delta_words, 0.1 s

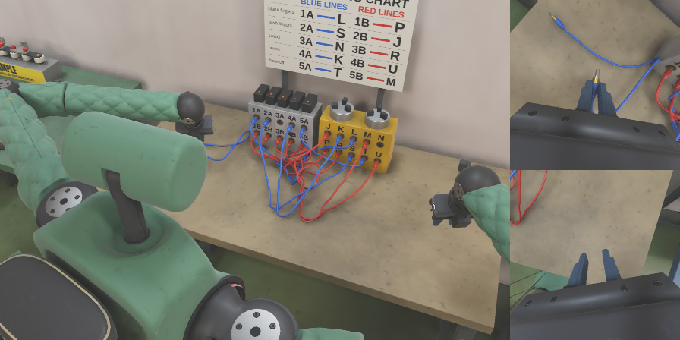R 426 897 855, -1 91 42, 100 0 3, 27. L -214 973 1318, -1 87 50, 100 0 2, 12. Base. Camera 1076, -2 65 76, 100 3 0

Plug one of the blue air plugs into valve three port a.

R right 0 L right 21 up 6 near 36 cw 15 close 12 B500500500
